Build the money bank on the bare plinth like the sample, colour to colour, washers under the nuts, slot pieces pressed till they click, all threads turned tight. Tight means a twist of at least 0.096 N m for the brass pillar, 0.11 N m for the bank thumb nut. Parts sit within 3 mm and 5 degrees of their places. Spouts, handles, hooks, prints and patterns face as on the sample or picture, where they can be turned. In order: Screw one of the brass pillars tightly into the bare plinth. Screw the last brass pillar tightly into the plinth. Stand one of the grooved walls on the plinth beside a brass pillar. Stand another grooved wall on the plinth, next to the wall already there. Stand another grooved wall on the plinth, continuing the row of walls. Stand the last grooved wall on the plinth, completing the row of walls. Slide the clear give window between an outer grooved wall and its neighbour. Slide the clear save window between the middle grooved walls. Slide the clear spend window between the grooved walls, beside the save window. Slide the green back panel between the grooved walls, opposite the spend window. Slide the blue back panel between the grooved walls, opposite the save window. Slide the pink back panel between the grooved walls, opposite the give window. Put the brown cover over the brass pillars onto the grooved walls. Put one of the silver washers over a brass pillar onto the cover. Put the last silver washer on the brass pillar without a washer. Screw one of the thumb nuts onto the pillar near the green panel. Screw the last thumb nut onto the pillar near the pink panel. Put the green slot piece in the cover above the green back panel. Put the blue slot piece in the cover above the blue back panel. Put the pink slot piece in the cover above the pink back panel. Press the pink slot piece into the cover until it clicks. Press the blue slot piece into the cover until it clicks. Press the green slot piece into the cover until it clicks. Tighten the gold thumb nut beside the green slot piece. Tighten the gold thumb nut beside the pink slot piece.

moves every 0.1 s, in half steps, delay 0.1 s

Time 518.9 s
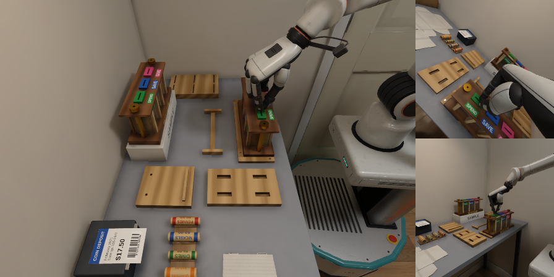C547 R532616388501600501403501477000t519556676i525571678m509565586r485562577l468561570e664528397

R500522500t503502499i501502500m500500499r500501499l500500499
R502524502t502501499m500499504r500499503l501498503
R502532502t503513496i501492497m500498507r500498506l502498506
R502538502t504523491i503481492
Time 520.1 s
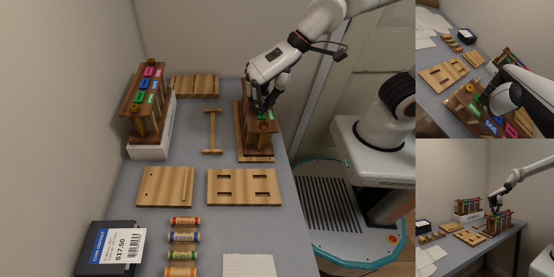C547 R533617387501600500403501477000t516557675i524568677m509564589r486561580l468559573e663528397

R498484506
R498470504
R500464502
R500466502
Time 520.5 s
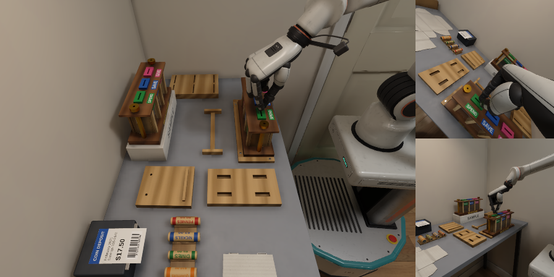C547 R532612388501600500403501477000t516558675i525569677m509564589r486561580l468559573e665528397

R502482502
hold
R500500500
Rt508525490i504477489
Rt507518493i503483492m500501498r499501498l500500498
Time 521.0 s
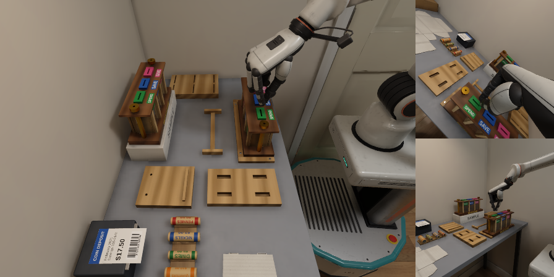C547 R532610388500600500403501477000t515558675i524569677m509564589r486561580l468559573e665528397

Rt507511496i502495498m500501499
Rt503483503i498523505m500499504r500499501l501500500
Rt497448505i493560504m500497510r500497506l501500503
Rt498437502i496573498m500499509r500497510l502496506
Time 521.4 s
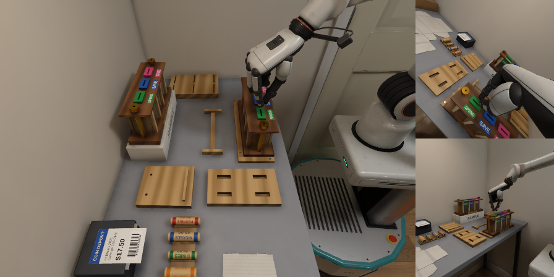C547 R532610388501600500403501477020t518539679i525597683m509562593r486560581l468559572e665528397

Rt503448497m500498511l501498507
Rt505470494i499523494m499500508r500499504l501498509
Ri499505498m499500506r500500503
Ri499502499m500501502r500500503l501498504
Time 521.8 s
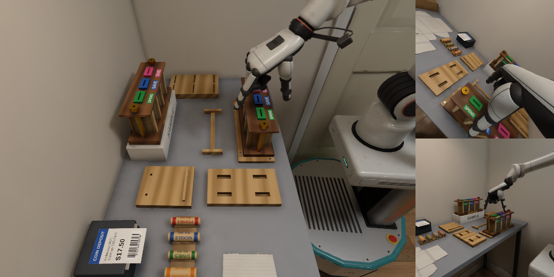C547 R532610388501600500403501477098t521485675i523648676m508562605r486558589l469556583e665528397

Rr500500503l501500502
Rr500500503l501500501
Rt500500501r500499502
R502498500t500509502i499490502
